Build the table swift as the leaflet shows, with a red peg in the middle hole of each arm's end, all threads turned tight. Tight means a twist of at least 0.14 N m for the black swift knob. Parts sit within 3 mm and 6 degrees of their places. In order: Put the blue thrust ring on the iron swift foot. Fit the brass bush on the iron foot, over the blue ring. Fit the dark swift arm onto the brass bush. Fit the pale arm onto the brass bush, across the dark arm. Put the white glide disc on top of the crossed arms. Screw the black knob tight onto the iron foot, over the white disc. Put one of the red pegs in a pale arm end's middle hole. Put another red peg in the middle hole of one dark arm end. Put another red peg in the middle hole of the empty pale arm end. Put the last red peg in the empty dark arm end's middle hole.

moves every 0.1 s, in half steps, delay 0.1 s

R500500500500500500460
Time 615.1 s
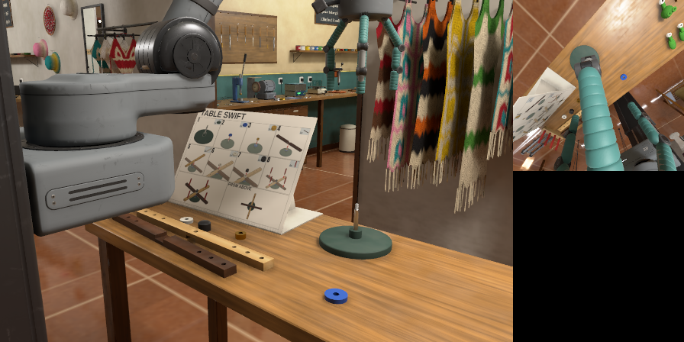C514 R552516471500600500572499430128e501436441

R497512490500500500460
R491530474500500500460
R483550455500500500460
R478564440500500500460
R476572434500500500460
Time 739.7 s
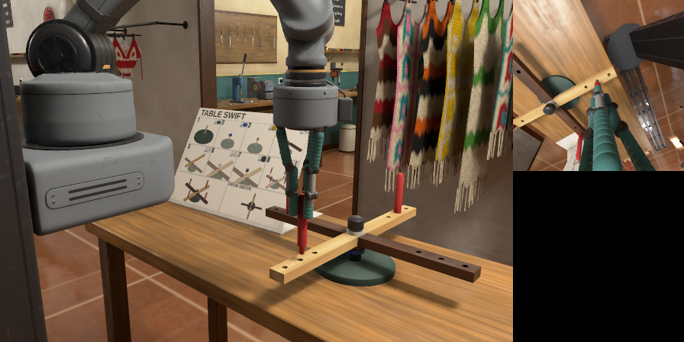C514 R519560425500600500449500414014e477445427

R496518501502500499500
R496518498505500496500
R495522494508500494500
R495526494509500489500
R493524495509500489500
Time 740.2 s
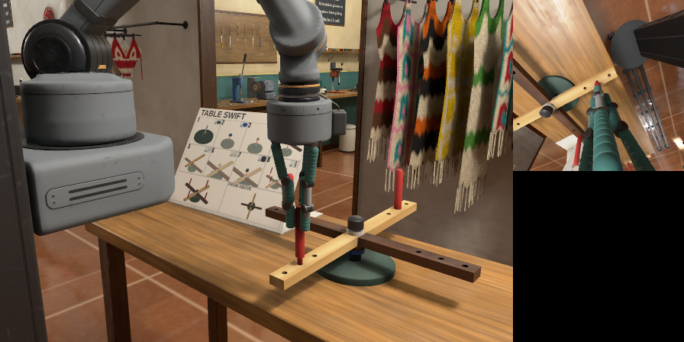C514 R517567424505600505449507414014e476447424

R496522495509500492500e506504482
R499520498
R500520500502500499500
R500514500
hold
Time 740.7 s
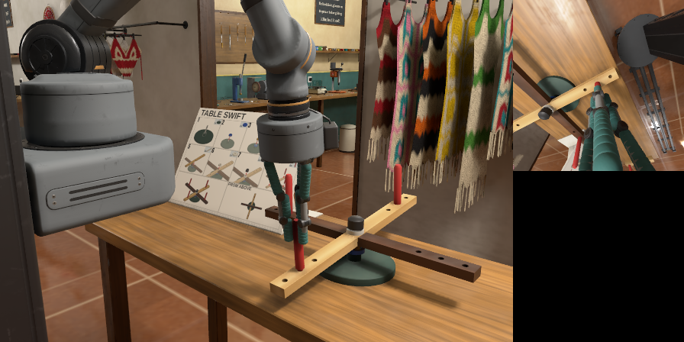C514 R517571423510599510449513415014e477448421

hold
hold
R500510503
R500516503e518504503
R500520503e520508502
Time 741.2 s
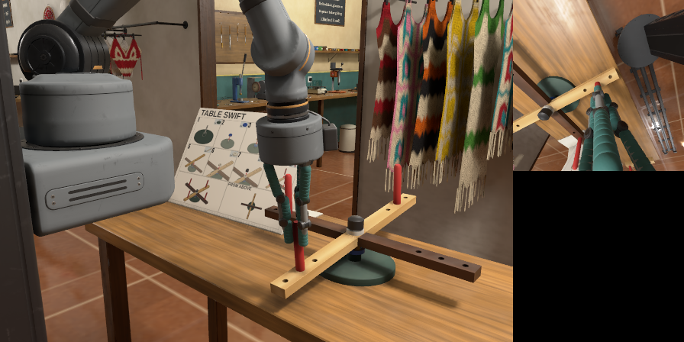C514 R517572423510599509449513415014e478449422

R500518503e516510500
R500516503e514510501
Re510506502
hold
hold
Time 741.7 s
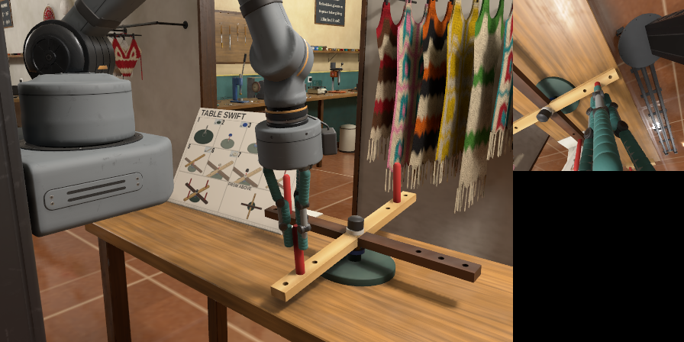C514 R517573423510599510449514415014e480449421

R501500504498500504500
R502490506495500507500
R503484510493500511500
R505478509491500511500
R507478505489500509500
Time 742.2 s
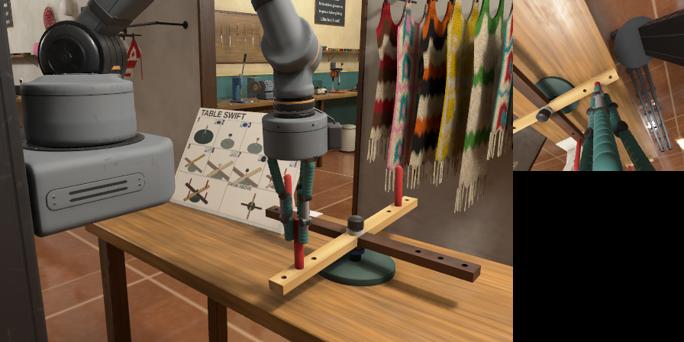C514 R518569424503600504449505414014e482446426

R505482503492500506500
R504490502495500504500
hold
hold
hold
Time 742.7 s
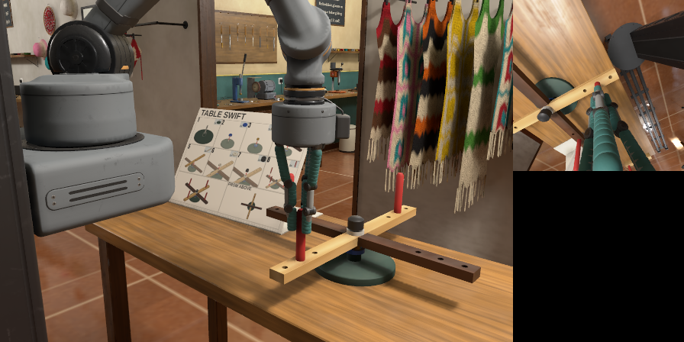C514 R518567425500600500449500414014e483445428

hold
R500500500500500500524
hold
hold
hold
hold
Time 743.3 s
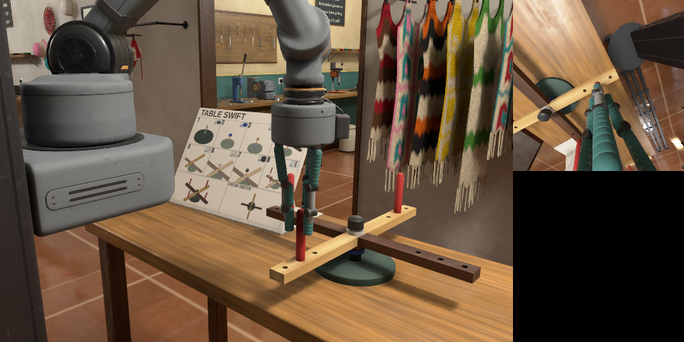C514 R518567425500600500449500414036e483445428

hold
R500486500
R498458501
R494434508500498500500
R486420520501494502500
